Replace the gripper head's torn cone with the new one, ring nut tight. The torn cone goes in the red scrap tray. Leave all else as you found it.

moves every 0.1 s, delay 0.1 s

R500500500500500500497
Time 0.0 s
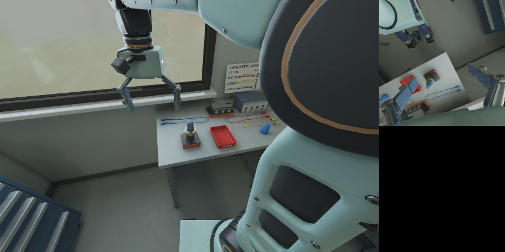C542 R471561339501600500400501500138e524500270

R502502502500504500500
R504504505500511500494
R508508510500520500500
R512511514500529500492
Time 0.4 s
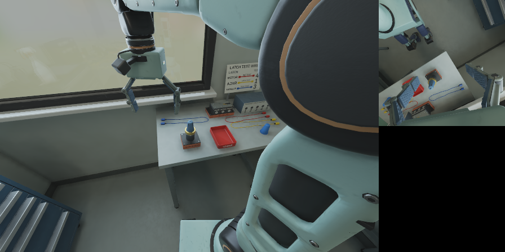C542 R472562340501600500401501512130e524500270

R515514517500535500500
R515515518500537500492
R515515519500539500500
R516514519501539500492
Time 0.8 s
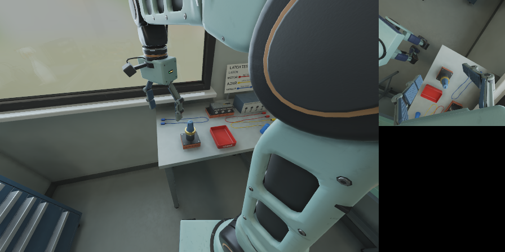C542 R479568348501600499422501562116e524501272

R516515519501539500500
R516515519500539500491
R516515519500539501500
R516515519501539500492
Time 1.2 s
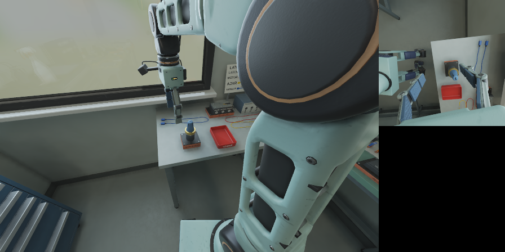C542 R486575356501600499470501596102e523502276

R516515518500539500500
R515515519500539500493
R516515519500539500500
R516514519501538500493
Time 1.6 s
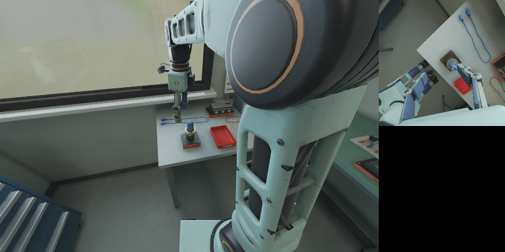C542 R493581364500600499530501595089e521503281

R516515519501538500500
R515514517500536500496
R512512514500531500500
R509508511501522500500
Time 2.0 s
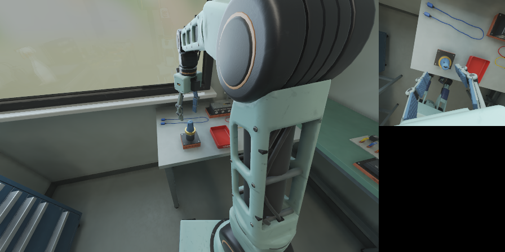C542 R500588372500600499577500564080e520505287

R505504506501512500500
hold
hold
hold
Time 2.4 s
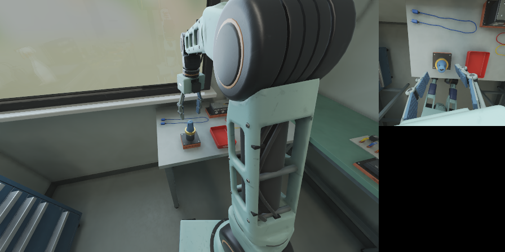C542 R502589374500600500586500551080e519506289

hold
R500504499500502500500
R500509498500505500500
R500516497500509500500
R500523497500511500497
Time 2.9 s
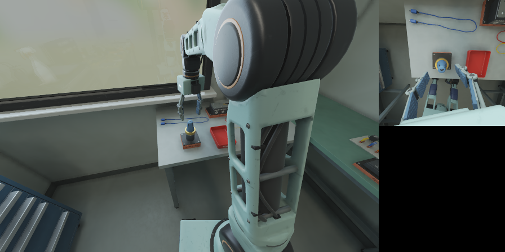C542 R502591374500600500588500548080e519506289

R500531498500509500500
R500535499500505500500
R500533499
R500528500
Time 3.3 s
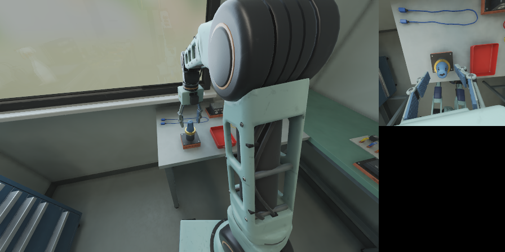C542 R501604373500600500593500536077e517507291

R500521500
R500515500
R500508500
hold
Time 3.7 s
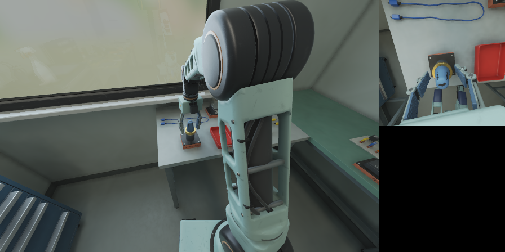C542 R501614373500600500593500536077e516508293

hold
hold
hold
R500500500500500500467
hold
